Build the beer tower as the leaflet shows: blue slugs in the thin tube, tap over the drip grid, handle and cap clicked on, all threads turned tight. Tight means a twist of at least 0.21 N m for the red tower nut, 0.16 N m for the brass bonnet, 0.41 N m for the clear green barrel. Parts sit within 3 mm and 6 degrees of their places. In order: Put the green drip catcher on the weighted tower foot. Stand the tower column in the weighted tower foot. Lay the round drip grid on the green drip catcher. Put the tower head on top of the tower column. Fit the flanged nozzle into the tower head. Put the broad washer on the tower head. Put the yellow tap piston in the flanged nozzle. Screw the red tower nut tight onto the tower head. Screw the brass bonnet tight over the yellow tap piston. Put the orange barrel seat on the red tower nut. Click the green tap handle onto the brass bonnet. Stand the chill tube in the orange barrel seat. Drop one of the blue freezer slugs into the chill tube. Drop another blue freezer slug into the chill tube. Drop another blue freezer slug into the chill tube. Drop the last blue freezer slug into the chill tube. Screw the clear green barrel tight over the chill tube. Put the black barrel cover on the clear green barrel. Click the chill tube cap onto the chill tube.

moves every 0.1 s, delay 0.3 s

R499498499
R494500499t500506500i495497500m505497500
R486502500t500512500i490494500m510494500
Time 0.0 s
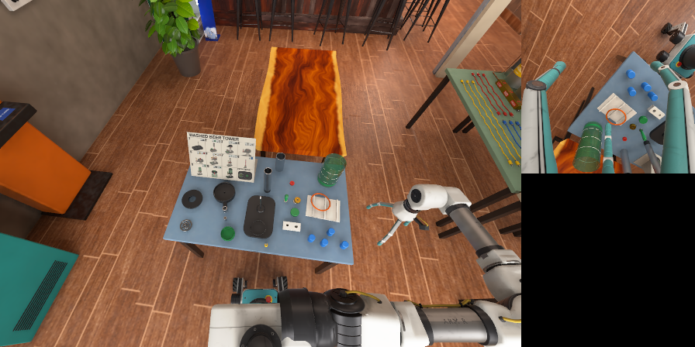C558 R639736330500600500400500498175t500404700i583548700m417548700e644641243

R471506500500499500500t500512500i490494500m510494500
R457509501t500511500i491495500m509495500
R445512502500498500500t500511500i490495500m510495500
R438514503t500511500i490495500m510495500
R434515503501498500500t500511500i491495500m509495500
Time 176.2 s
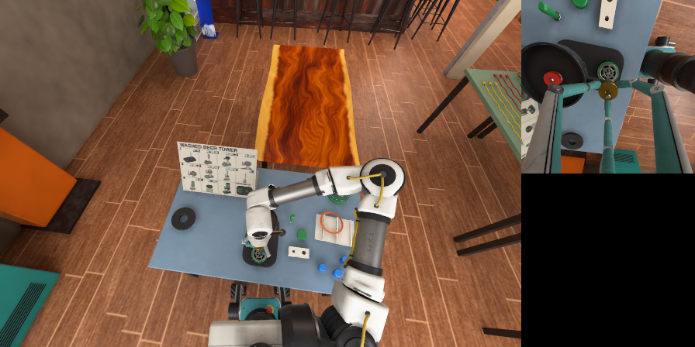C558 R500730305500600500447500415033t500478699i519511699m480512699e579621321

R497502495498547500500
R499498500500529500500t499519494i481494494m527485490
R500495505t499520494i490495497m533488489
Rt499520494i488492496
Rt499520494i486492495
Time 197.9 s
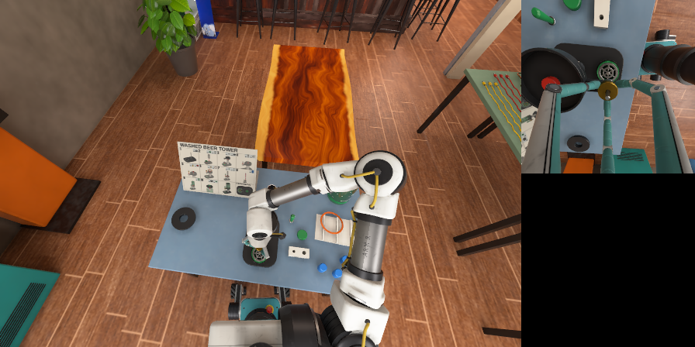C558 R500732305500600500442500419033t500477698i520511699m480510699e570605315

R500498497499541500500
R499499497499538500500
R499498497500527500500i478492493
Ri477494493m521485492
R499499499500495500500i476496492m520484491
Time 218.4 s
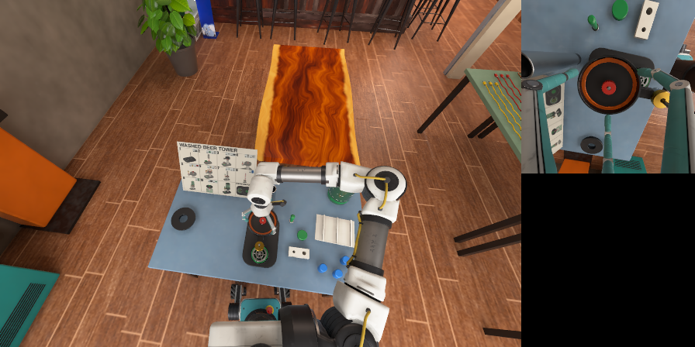C558 R504728333503600503456504410131t500428699i562536700m438535700e586632321

R499498499499500501500
R500497499498500502500
R500495500497500502500
R500493500498500502500
R499490500
R499487499
R499485498
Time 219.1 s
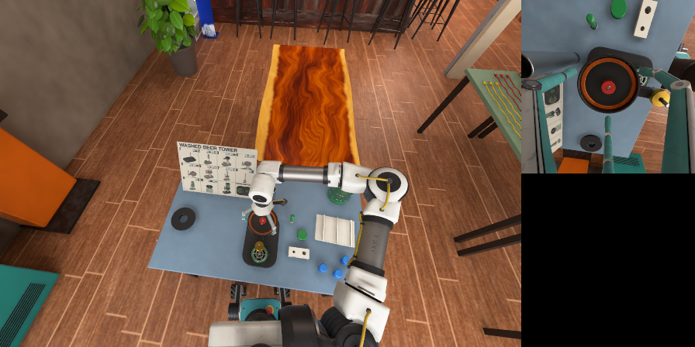C558 R504727333501600501456501410135t500426699i564537700m436537700e587633321

R499487498
hold
hold
hold
hold
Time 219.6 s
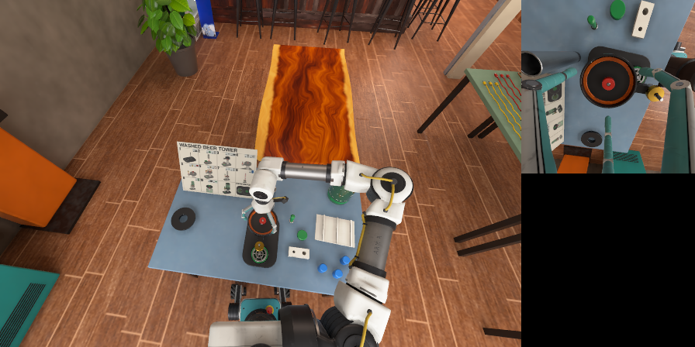C558 R504722333501600500456500410135t500426699i564537700m436537700e589631320

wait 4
R507500497t500504500i497499500m503499500
R517501494t500510500i492496500m508496500
R530502490t500513500i490494500m510494500
R539502488t500513500i490494500m510494500
R542503490t500513500i490494500m510494500
R541503494t500513500i490494500m510494500e537505476
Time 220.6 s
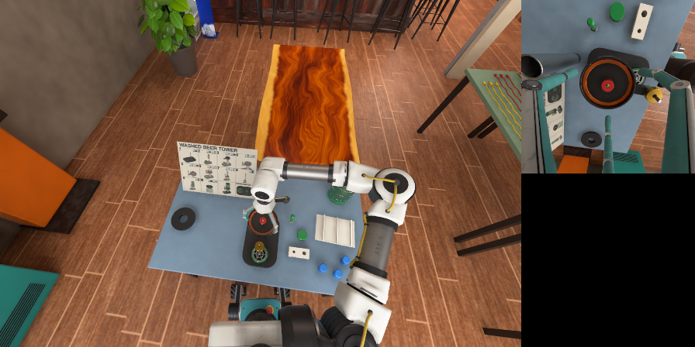C558 R506722332501600500456500410127t500430699i561535700m439535700e592631319

R537504500t500512500i490494500m510494500
R533503506t500511500i490494500m510494500
R531503513t500505500i491495500m509495500
R529503520t500504500i496498500m504497500
R527504527
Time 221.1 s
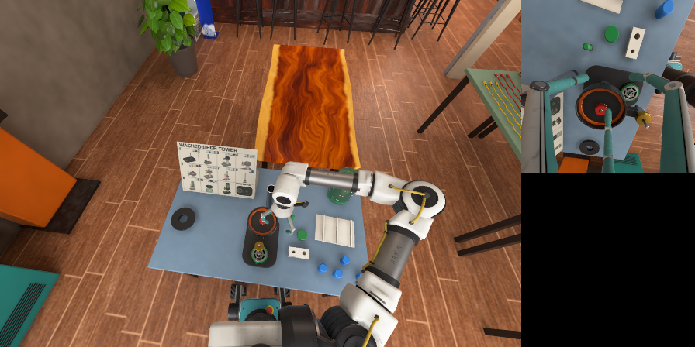C558 R523724330500600500456501410088t500452699i544526700m455526700e607633309

R525504531t500507499i494496499m506496499
R522504532t500501500i498499500m502499500
R517505529
R511511522t500497501e500504501
R506518514e500507502
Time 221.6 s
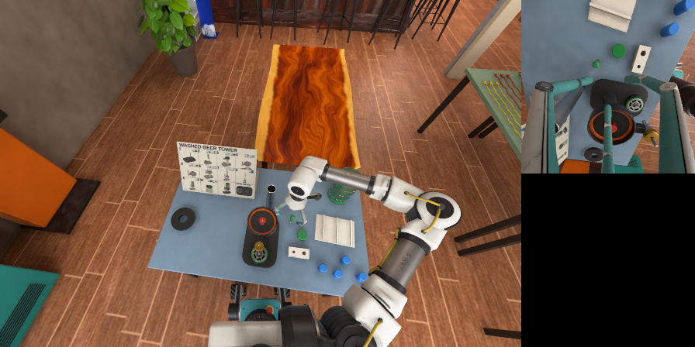C558 R535726338500600500456500410071t500459699i537521700m463521700e615637304

R502531506e499513504
R500542502e498520506
R500549500e498522506
R499550499e496522507
R499542498
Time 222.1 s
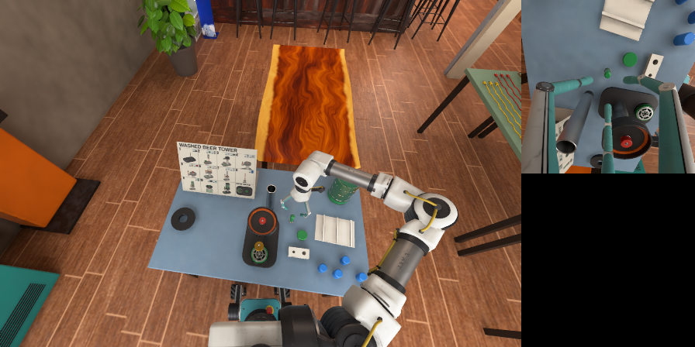C558 R542733348501600500456500410068t500459700i535520700m465520699e615640304

R499530499
R499516499
R499506499
R499501499
hold
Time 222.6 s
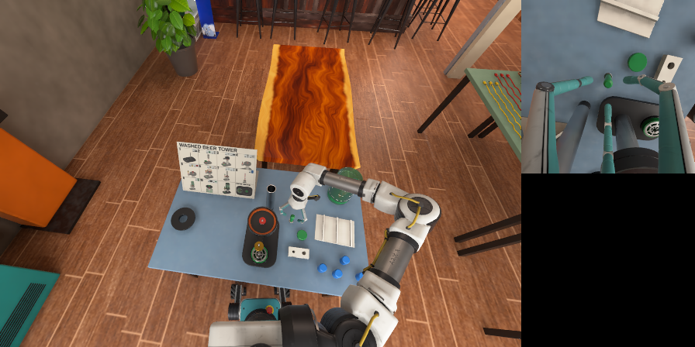C558 R541753348501600500456500410068t500459700i535520700m465520699e613649307

hold
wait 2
R499505499t500506500i495497500m505497500
R499514499t500511500i490494500m510495500
R499527499t500512500i490494500m511494500
R499535499t500513500i489494500m511494500
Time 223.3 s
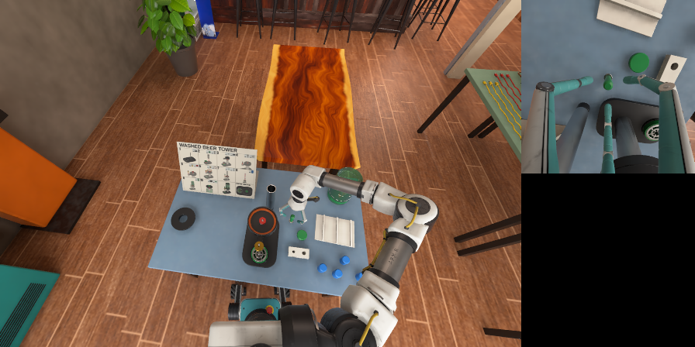C558 R542755349501600500456500410068t500459700i535520700m465520699e613650308

R500536499t500502499i498499499m502499499
R499532499t500507498i492495498m508496498
R499523499t500504500i497498500m503498500
R499516499t500503501
R500508499t500498501m499500501
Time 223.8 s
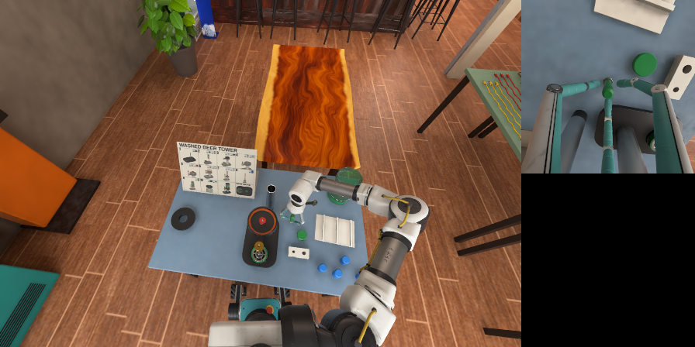C558 R542766349501600500456500410037t500475700i522513699m478513699e611656310

Rt500504498i493496498m507496498e499500501
Rt500502500i499499500m501499500
Rt500504499i496498499m504498499
Rt500499501i503502501m497502501
hold
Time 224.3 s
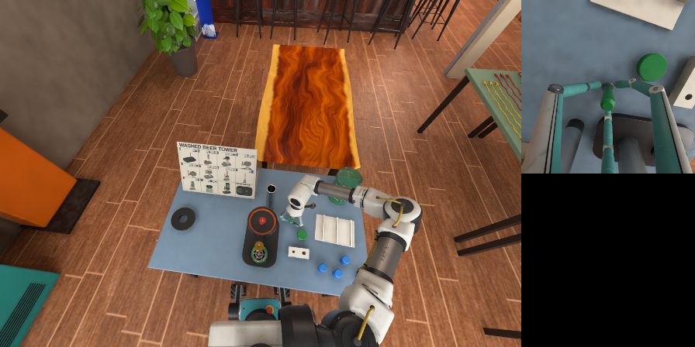C558 R542774349501600500456500410029t500478699i518510699m482510699e610659311

Rt500498501
Rt500502501i499499501m501499501
Rt500504500i497498500m503498500
Rt500505500i496498500m504498500
Rt500506500i495497500m504498500
Rt500505500m504498500
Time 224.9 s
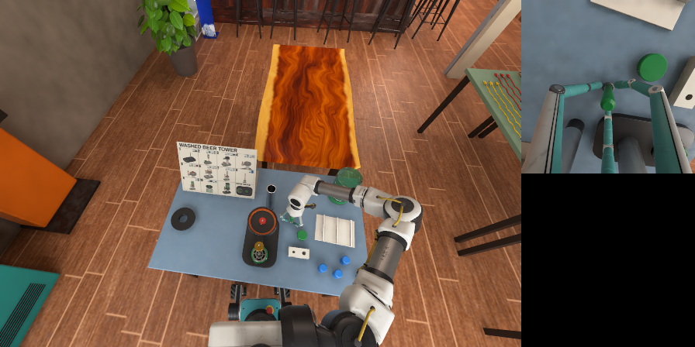C558 R542773348501600500456500410028t500480700i517510699m482510699e610658311

Rt500505500i496498500m504498500
Rt500502500i495497500m504497500
Rt500504498i495497498m504497498
Rt500510496i488493495m512493495
Rt500516493i481489491m519489491
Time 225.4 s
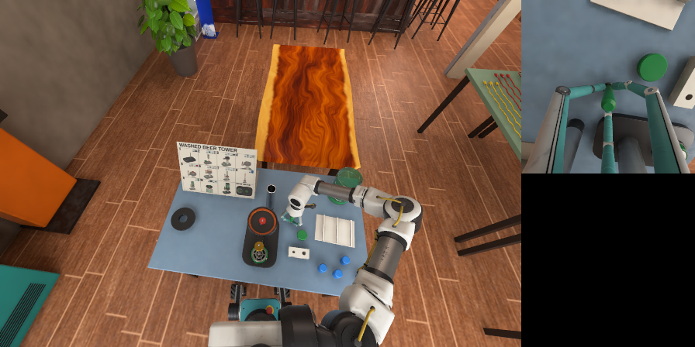C558 R542773348501600500456500410014t500488700i512507700m488507700e610658311

Rt500517494i480488491m521489491
Rt500516494i480488491
Rt500515495m520488491
Rt500514495
hold
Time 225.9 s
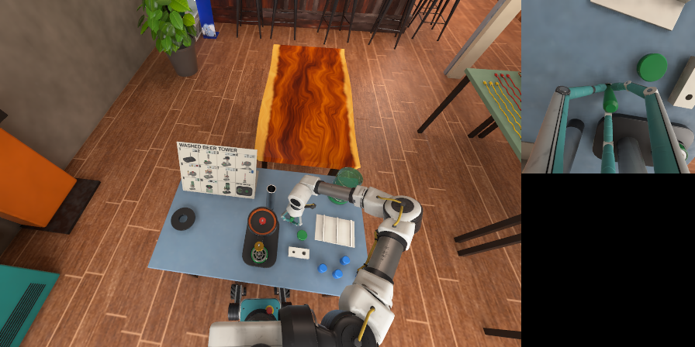C558 R542773348501600500456500410011t500490698i510506699m489507699e610658311

hold
R499490499
R499480499
R499467499
R499458499
R498455498
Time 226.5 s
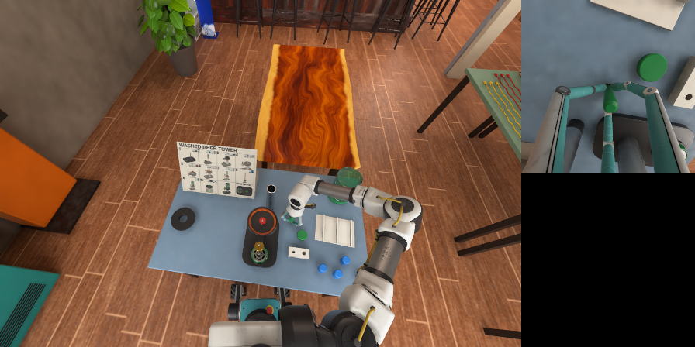C558 R542773348501600500456500410010t500490698i510506699m489507699e610658310

R496456497
R495458495e505481494
R493461493e502481496
R492464491
R490468490
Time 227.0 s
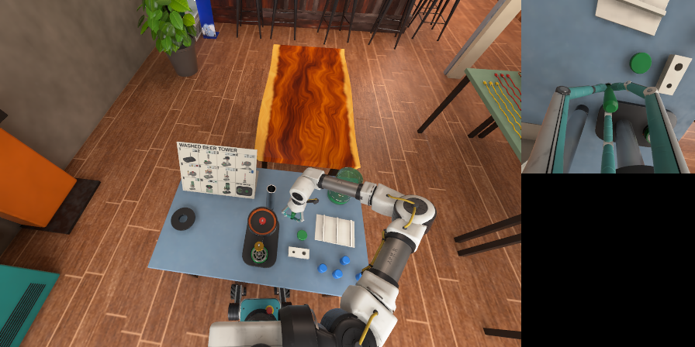C558 R541756348500600501456501410010t500490698i510506699m489507699e613651308

R488469488
R485469485i479488490m521489490
R480466480
R477464476
R475466474
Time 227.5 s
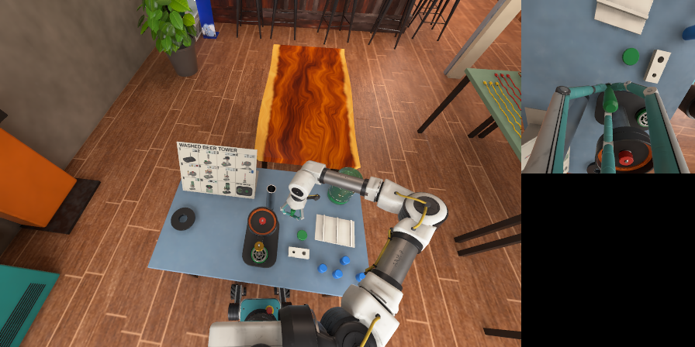C558 R538741345500600501456501410010t500490698i510506699m489507699e614643306

R475471474
R472475471e487484506
R468477467e483481508
R462476460e477480511
R458476456
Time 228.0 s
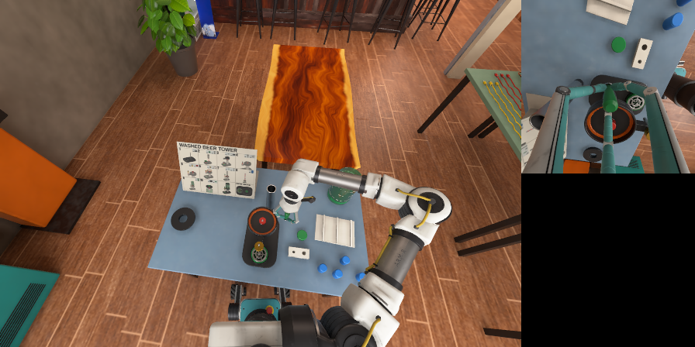C558 R529727335501600501456501410010t500490698i510506699m489507699e610636308

R456477455
R459479458
R464483463
R471489469
R478496477
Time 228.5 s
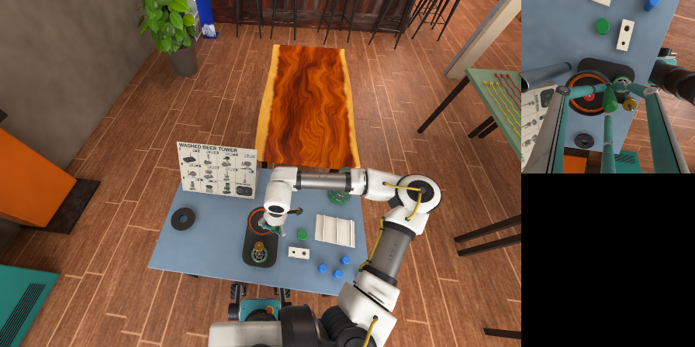C558 R513717318501600501456501410010t500490698i510506699m489507699e598627313

R484501483
R490507489
R494511494
R498509497
hold
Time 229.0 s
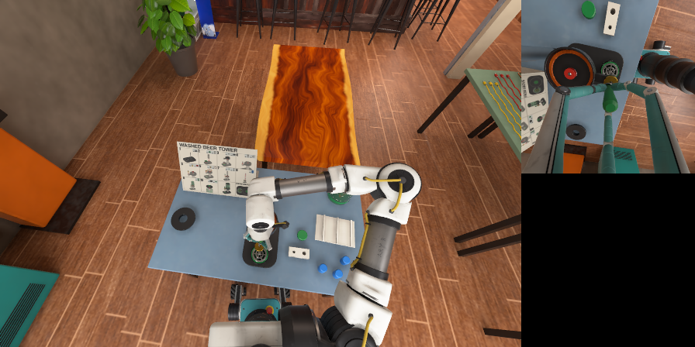C558 R501713306501600501456501410010t500490698i510506699m489507699e586622318

hold
hold
Rt500513496
hold
hold
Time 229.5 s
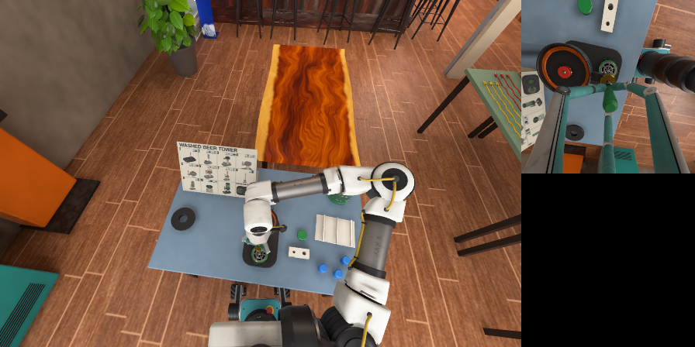C558 R500716304501600500456501410010t500490698i510506699m489507699e584623319

hold
hold
R499500500499500500500
R500501501497500500500
R500503502496500500500
R500504502
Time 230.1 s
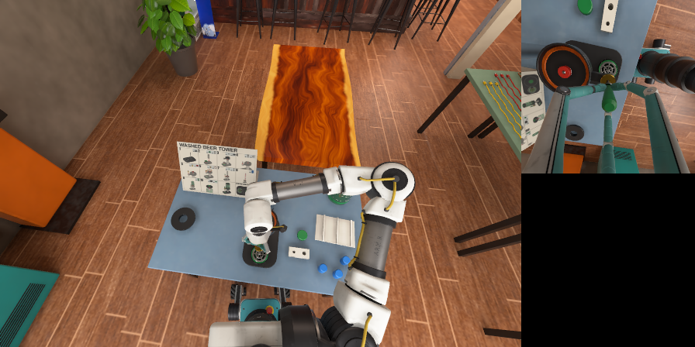C558 R500716304501600500456500410010t500489699i510506699m489506699e584623319

R500505500
R499505499
R499505498m521490491
R499506499
R499506499
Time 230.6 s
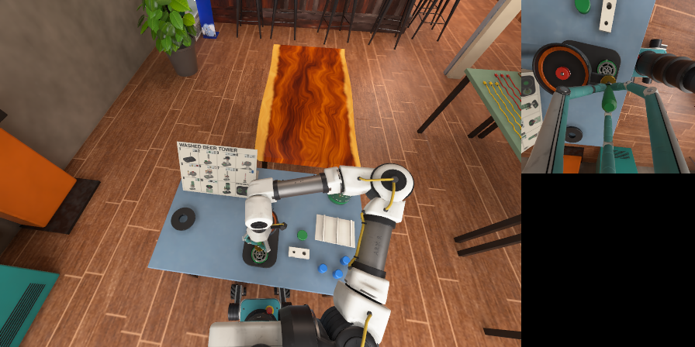C558 R500718305501600496456497410010t500489699i510506699m489506699e585626320

R499505499
R499505499
R499505499
R499505499
R499505499e502501500
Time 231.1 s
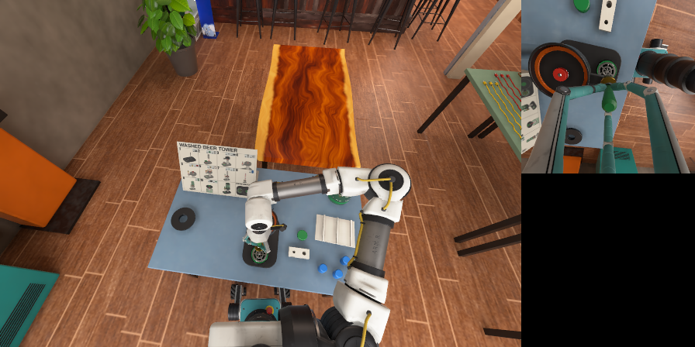C558 R500721305501600496456497410010t500489699i510506699m489506699e585627320

R499505499
R499499499
hold
hold
hold
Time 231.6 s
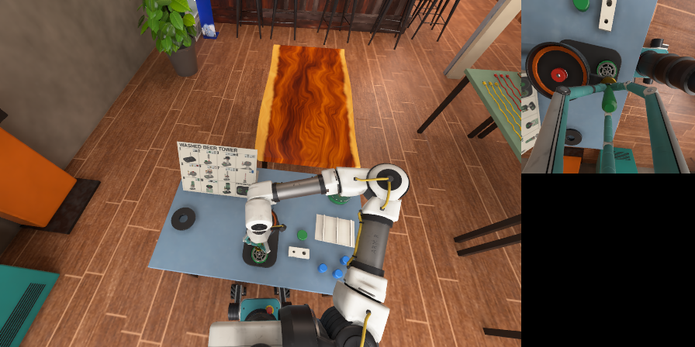C558 R500723305500600497456497410010t500490699i510506699m489506698e584628321

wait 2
R499501499
R499502499
R499504499
R499505499
R499506499
R499506499
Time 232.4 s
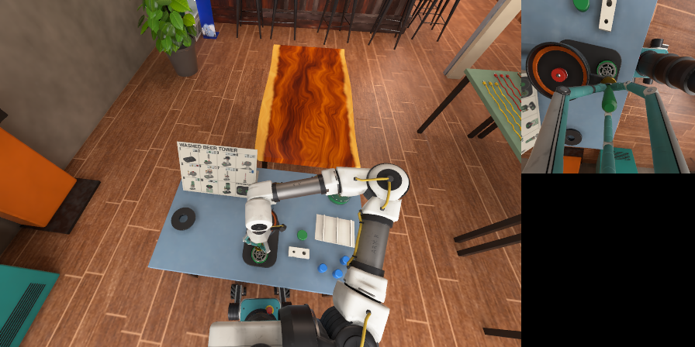C558 R500722305500600496456497410010t500490699i510506699m489506699e584628321

R500506499
R500506499
hold
hold
R499502499
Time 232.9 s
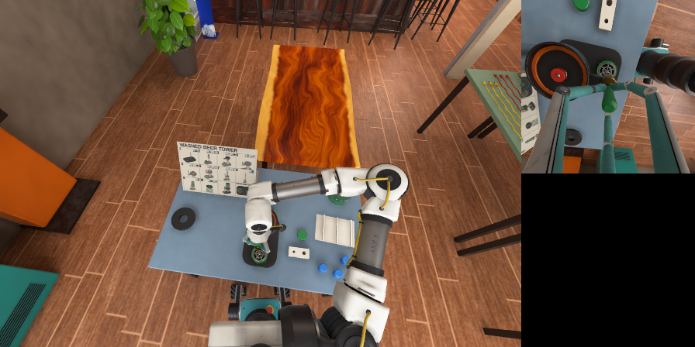C558 R500723305500600497456497410010t500490699i510506699m490506698e584628321

R499499499
R499497499
R499495499
R499495499i478490490
hold
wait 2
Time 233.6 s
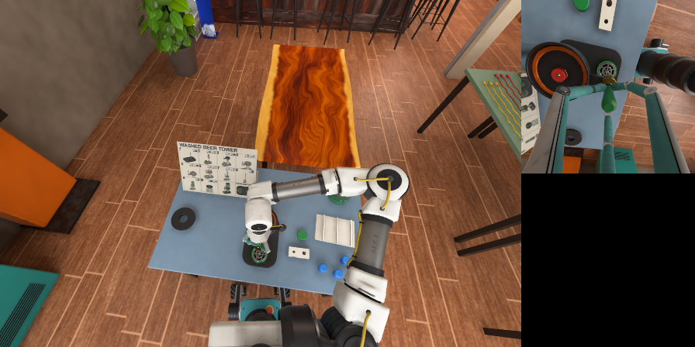C558 R500722305501600496456497410010t500489699i510506699m489506698e584628321

hold
R499497499t500507498i489494496m511495496
Rt500499500i500499500m500499500
R499496499i501500500m499500500
R499496499502500500500t500498500i501501500m499501500
R499494498503500501500t500498499i501501499m499501499
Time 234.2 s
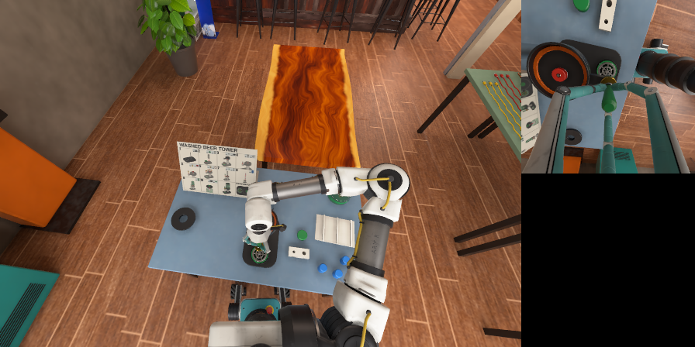C558 R500722305501600496456497410011t500489699i510507699m489507699e584627321

R499492498t500497499i501501499m498501499
R500484498t500491500i507504500m493504500
R500476499t500486501i512506501m488507501
R499462499t500482501i516508501m485509501
R498451499t500482500i516509500m484509500
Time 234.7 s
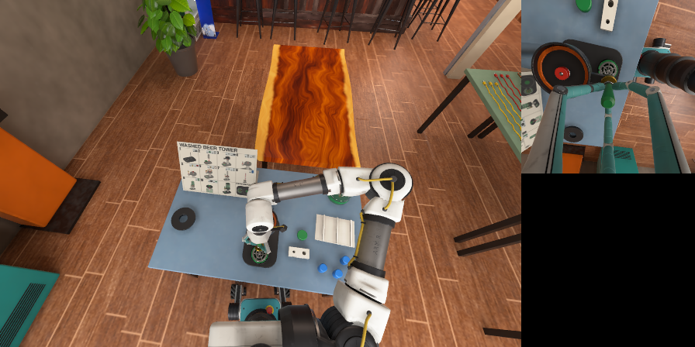C558 R500720305500600499457499410017t500486698i513508699m486508699e585626320

R499450500t500483500i516509500m484509500
R500457503t500483500i516509500m484509500
R502471513t500483500i516509500m484509500
R504484523t500485500i513507500m487507500
R507493533t500491500m493504500
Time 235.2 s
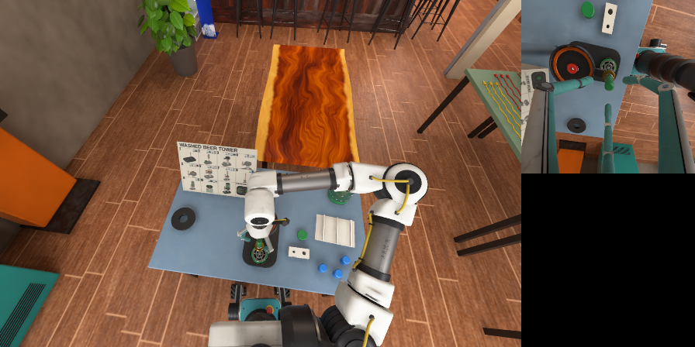C558 R500702305499600499456499410072t500458699i536521700m463522699e588619316

R508499539i503502500
R509502544
R510505546
R511508551e507511501
R512512554
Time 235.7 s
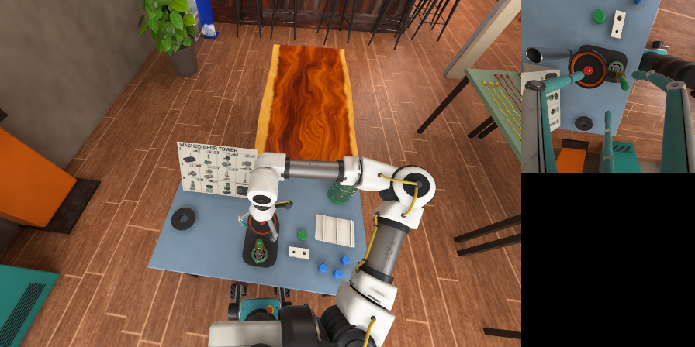C558 R503696318499600498456498410106t500441699i551529700m449530700e591619314

R512515558
R512517560
R512517556
R511516550
R509515541
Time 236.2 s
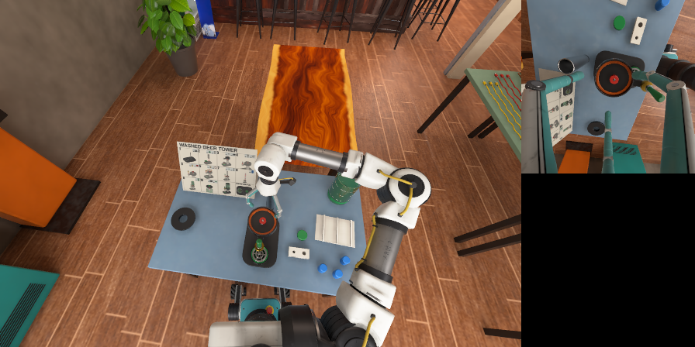C558 R508701342499600498456498410106t500440699i551529700m449530700e593624315

R506514534
R505515527
R503516520
R502517513
R501516508
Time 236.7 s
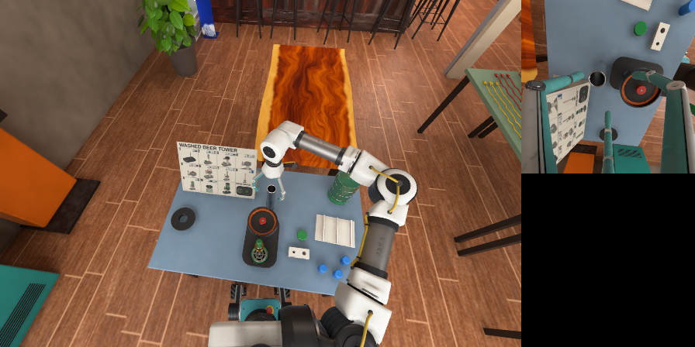C558 R512708360499600498457498410106t500440699i551529700m449530700e590631319

R500511504
hold
R499501499501500500500
hold
hold
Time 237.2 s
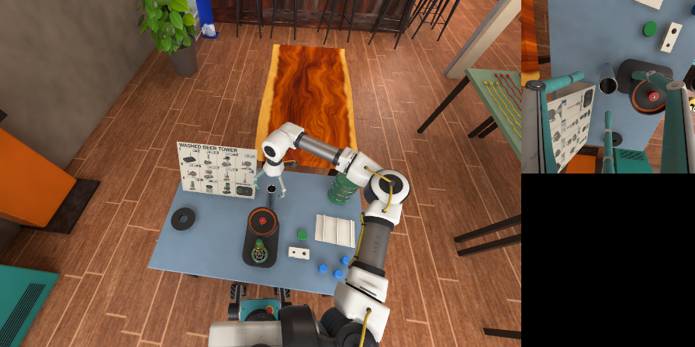C558 R514715367499600499456499410106t500440699i551529700m449530700e589635320

hold
hold
R499504499t500506500i496498500m505497500
R499512499t500511500i491495500m509494500
R499524499t500512500i490494500m510494500
R499534499t500512500i490494500m510494500e500514503
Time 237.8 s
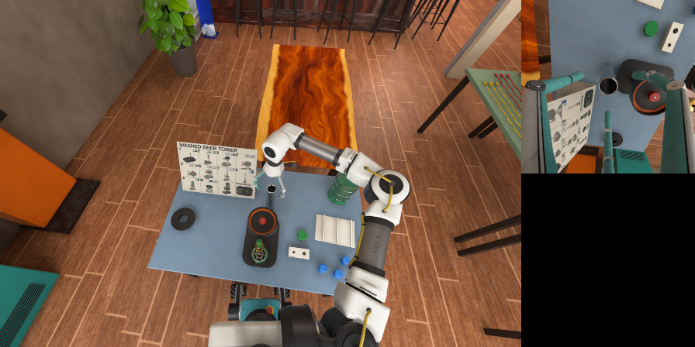C558 R514716367499600499457499410106t500441699i551529700m449530700e589636320

R499541498t500512500i490494500m511494500
R499543498t500512500i490494500m511494500
R500538498t500512500i489494500m511494500
R500531499t500512500i489494500m511494500
R499521499t500512500i489494500m511494500
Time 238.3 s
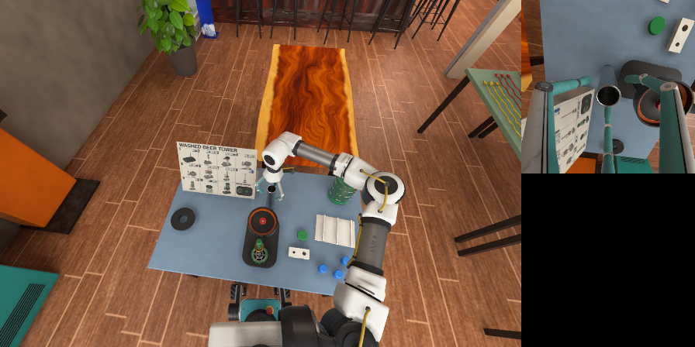C558 R514728367500600499456499410069t500460700i536521700m464520700e589640321

R499514499t500505500i494497500m505497500
Rt500504499i494496498m506496498
Rt500508497i488493496m512493496
Rt500511496i487492495m515492495
Ri487493496
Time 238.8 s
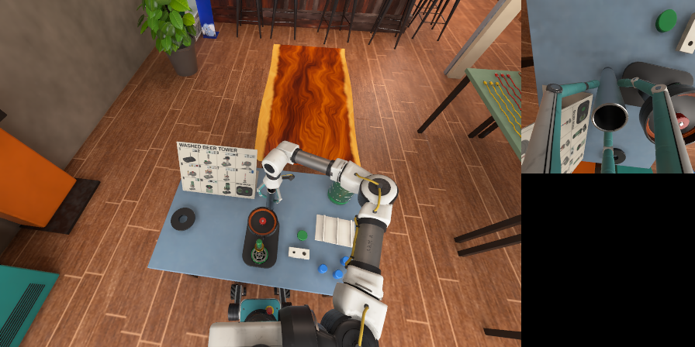C558 R514740367500600499457499410041t500474700i524514700m476514700e589646322

Rt500511497i485492495m516492495
Rt500513497i483491495m518490494
Rt500514496i481490493m520489493
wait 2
R499491499i481490494
R498483499
R496472498
R493465496
R490459494
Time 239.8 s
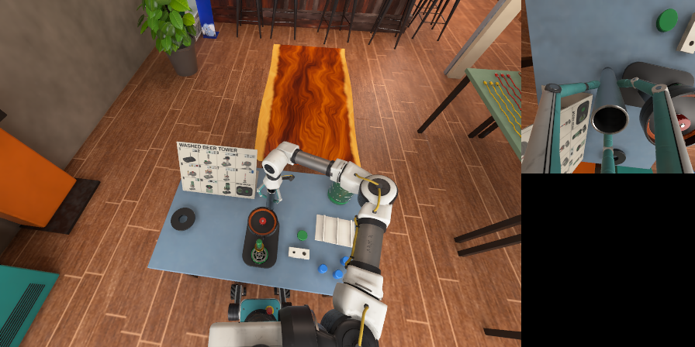C558 R514740367499600499456499410038t500476698i522513699m477513699e589646322

R486453492
R482447489
R479442487
R477438486e485470498
R477439486e484468497
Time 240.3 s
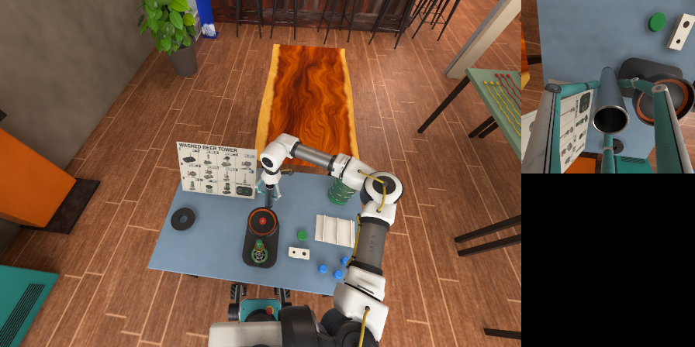C558 R512728365499600499456499410038t500476698i522513699m477513699e588640322

R480444486
R483453486
R487466485
R488478484
R491487478
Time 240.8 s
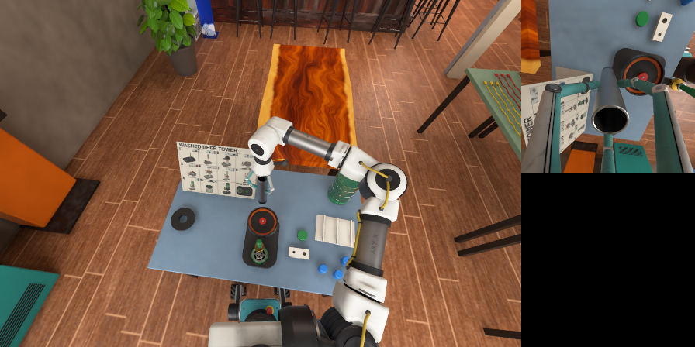C558 R502700360499600500456499410038t500476698i522513699m477513699e582626320

R493493471
R498496466
R503497463m521490493
R509497462
R513497461
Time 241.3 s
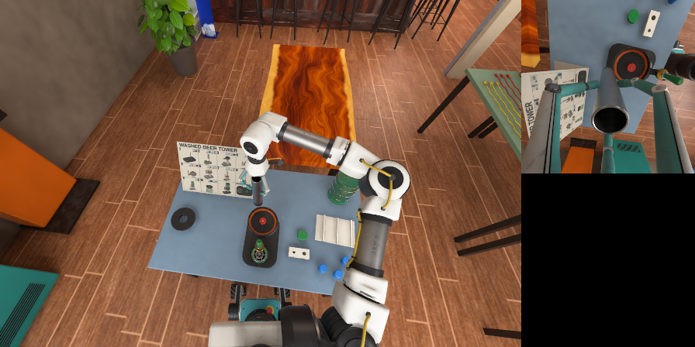C558 R498691352500600500456499410038t500476698i522513699m477513699e581621319

R514497466
R511498474
R506498485
hold
hold
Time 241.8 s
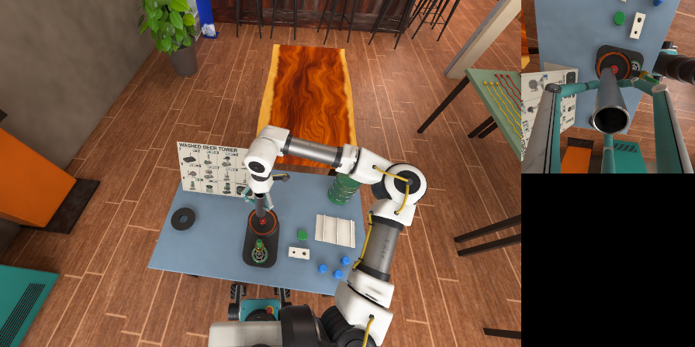C558 R502691336499600500456500410038t500476698i523513699m478513699e589620316

hold
hold
Rt500513497i480491494m520489493
hold
hold
hold
